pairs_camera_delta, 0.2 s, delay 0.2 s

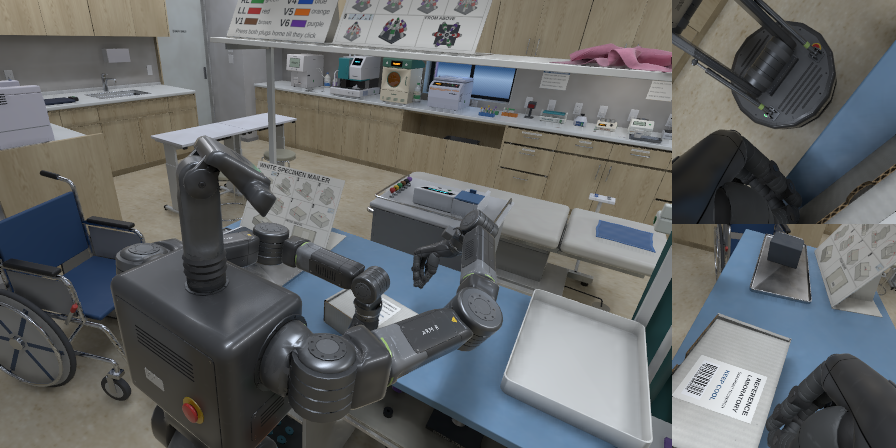R 230 162 1073, -26 95 17, -65 -30 70, 0, tips 15 41 124, 21 51 126, 4 50 124, -12 51 122, -27 53 109. L 82 322 1025, 40 57 72, 64 -74 22, 0, tips 14 -42 124, 21 -51 126, 4 -51 125, -13 -51 122, -28 -53 109. Base. Camera 788, 4 -89 -45

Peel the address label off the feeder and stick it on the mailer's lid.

R: position x=+0 y=+0 z=+0 thumb thumb_x=+1 thumb_y=+3 thumb_z=-1 index index_x=-1 index_y=-3 index_z=-1 middle middle_x=+0 middle_y=+0 middle_z=+0 ring ring_x=+0 ring_y=+0 ring_z=+0 little little_x=+0 little_y=+0 little_z=+0 | L: position x=+9 y=-4 z=+8 rotation rx=+0.2 ry=-0.7 rz=-0.8 thumb thumb_x=+1 thumb_y=-2 thumb_z=-1 index index_x=+0 index_y=+3 index_z=-1 middle middle_x=+0 middle_y=+0 middle_z=+0 ring ring_x=+0 ring_y=+0 ring_z=+0 little little_x=+0 little_y=+0 little_z=+0 | base forward=+0 left=+0 turn_left=+0.0
